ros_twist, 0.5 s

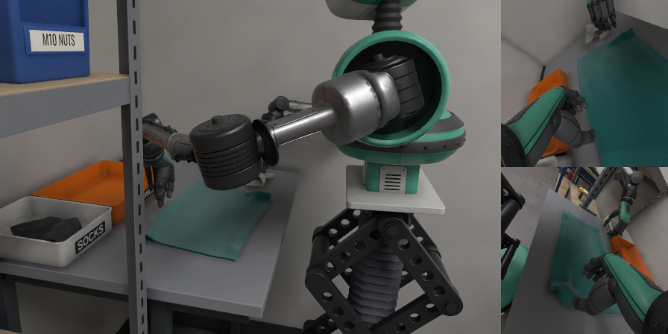R 329 -241 91, 1 3 -100, 43 90 3, 46, tips 15 16 124, 21 77 125, 4 78 125, -12 77 121, -28 80 109. L 512 49 86, 0 1 -100, -18 98 1, 46, tips 15 -17 124, 21 -78 125, 4 -77 125, -13 -78 122, -28 -80 109. Base. Camera 106 942 470, 20 -94 -29, -97 -22 5

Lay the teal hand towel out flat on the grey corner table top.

right_twist: {linear: {x: -0.012, y: 0.010, z: -0.016}, angular: {x: 0.00, y: 0.00, z: 0.18}}
right_gripper: {position: 0.040}
right_thumb: {thumb_x: 0.000, thumb_y: 0.004, thumb_z: 0.000}
right_index: {index_x: 0.000, index_y: -0.005, index_z: 0.000}
right_middle: {middle_x: 0.000, middle_y: -0.004, middle_z: 0.001}
right_ring: {ring_x: 0.001, ring_y: -0.002, ring_z: -0.002}
right_little: {little_x: -0.001, little_y: -0.002, little_z: -0.001}
left_twist: {linear: {x: -0.114, y: 0.047, z: -0.003}, angular: {x: 0.00, y: 0.00, z: -0.06}}
left_gripper: {position: 0.040}
left_thumb: {thumb_x: 0.000, thumb_y: -0.006, thumb_z: 0.000}
left_index: {index_x: 0.000, index_y: 0.002, index_z: 0.000}
left_middle: {middle_x: 0.000, middle_y: 0.002, middle_z: 0.000}
left_ring: {ring_x: 0.000, ring_y: 0.004, ring_z: 0.000}
left_little: {little_x: -0.001, little_y: 0.005, little_z: -0.001}
cmd_vel: {linear: {x: 0.000, y: 0.000}, angular: {z: 0.000}}
